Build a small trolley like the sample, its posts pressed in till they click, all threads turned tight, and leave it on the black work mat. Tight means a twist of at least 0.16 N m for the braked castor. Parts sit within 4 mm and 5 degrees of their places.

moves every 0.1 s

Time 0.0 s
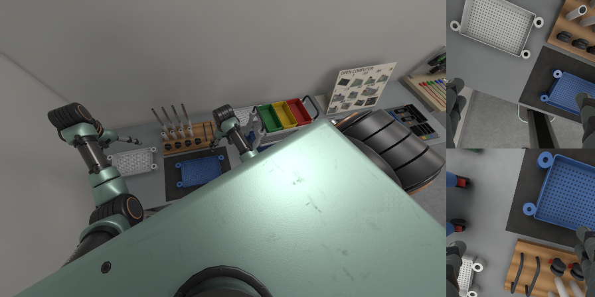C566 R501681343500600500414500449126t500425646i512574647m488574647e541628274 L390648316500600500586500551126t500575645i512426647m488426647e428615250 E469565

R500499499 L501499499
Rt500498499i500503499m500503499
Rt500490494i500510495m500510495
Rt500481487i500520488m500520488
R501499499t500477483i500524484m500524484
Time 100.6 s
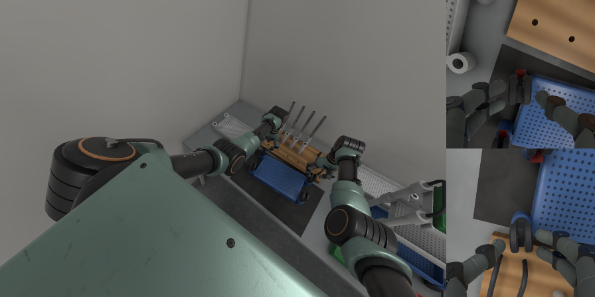C556 R613670328500600500409500541035t500473646i512526646m488526646e576599259 L558670369499600500592501461035t500526646i512475647m488474647e503602312 E537555

R499509499t500505500i500496500m500496500 L499509499500500499500t500495500i500505500m500505500
Rt500505500i500496500m500496500 L499504498t500495500i500505500m500505500
R499500498501504500500t500505500i500496500 L499501498500504500500t500495500i500501500m500505500
R500499497501523500500t500501500i500501500m500496500 L501500497500524500500t500498499i500502499m500502499
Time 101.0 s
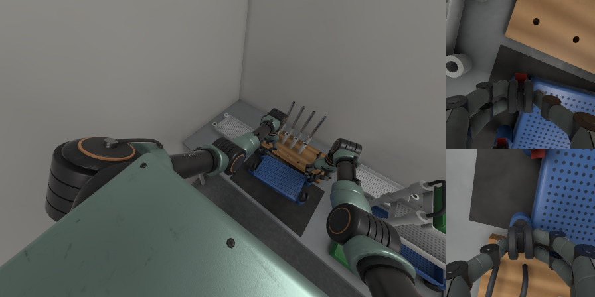C556 R613674328500600500410500543025t500479646i512521647m488522646e577598259 L558674369500600500591500459025t500521646i512479647m488479647e502602312 E537555

R501499496500544500500t500502499i500499500m500500501 L502500496500547500500t500493497i500506498m500505498
R501499495500555500500t500507498i500496499m500496499 L502500495500559500500t500488495i500511496m500509496
R501499495500557500500t500513495i500491497m500492497 L501499494500561500500t500486495i500512497m500511497
R500499494500557500500t500515494i500489497m500488496 L500499494500561500500t500487495
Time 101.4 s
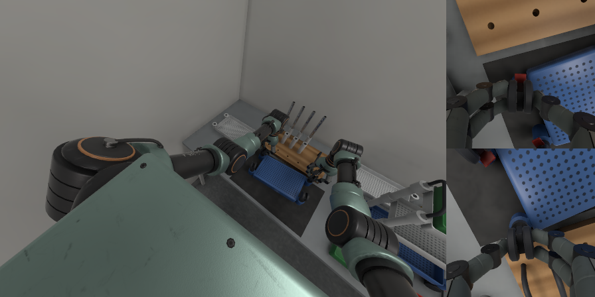C556 R614674327500600500449500586024t500479646i512520646m488522647e576599258 L559674368500600500550500413023t500520645i512479646m488480646e503602312 E537555

R499499494500557500500i500490497 L499499494500561500500i500511497
R498499495500557500500t500514495 L498499495500561500500
R497498495500556500500 L497499495500560500500
R496498496500556500500 L496499496500560500500
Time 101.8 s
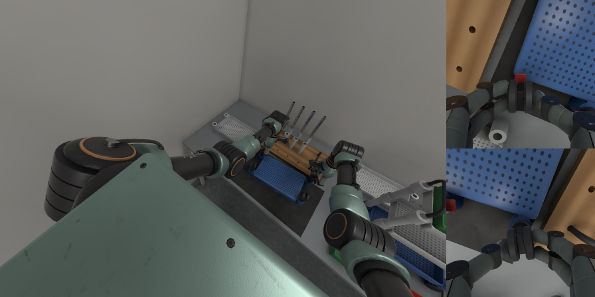C556 R614674325500600500526500597023t500480645i512520646m488521646e575601256 L559674366500600500467500405023t500520645i512479646m488480646e502604310 E537555

R496499496500555500500 L495499497500559500500
R495499497500556500500 L495499498500560500500
R495499498500556500500 L495499499500560500500
R495499499500555500500 L495499500500559500500
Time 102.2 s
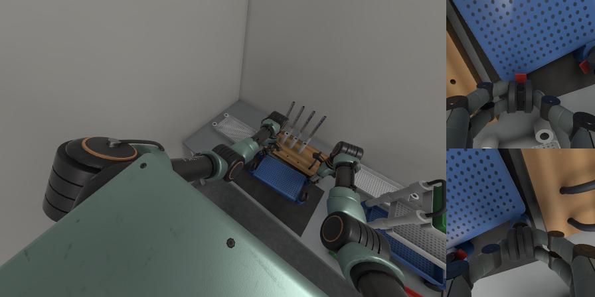C556 R613674324500600500591500541023t500481645i512520646m488522646e574603255 L558674365500600500404500471023t500520645i512480646m488480646e501606309 E537555

R495499499501556500500 L495499500500559500500
R495499500501556500500 L495499501500560500500
R495499501500555500500 L496499502500559500500
R495499502500556500500 L496499503500561500500
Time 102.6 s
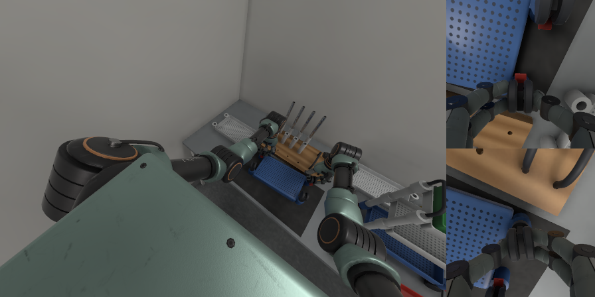C556 R611674324500600500594500465023t500481645i512520646m488522646e573604255 L556674365500600500414500551023t500520645i512480646m488480646e500607308 E537555

R496499503500556500500 L497499503500560500500
R497499503500556500500 L498499503500559500500
R498499503500557500500 L499499503500560500500
R498499503501556500500 L500499503500560500500
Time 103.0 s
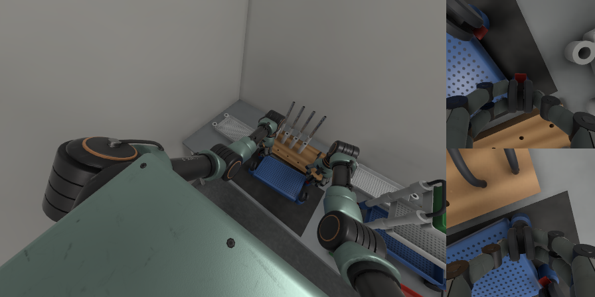C556 R610674326500600499541499409023t500481645i512520646m488522646e573603256 L555674367500600500481500598023t500520645i512480646m488480646e500606310 E537555

R499499503501555500500 L502499503500559500500
R500498503500550500500t500509497i500493498m500491498 L502499502500554499500t500491497i500508498m500507498
R500498502500531500500t500503499i500498499m500497499 L502498500500534499500t500497499i500502499m500502499
R500496500t500499500i500501500m500501500 L501496499t500501500i500499500m500499500
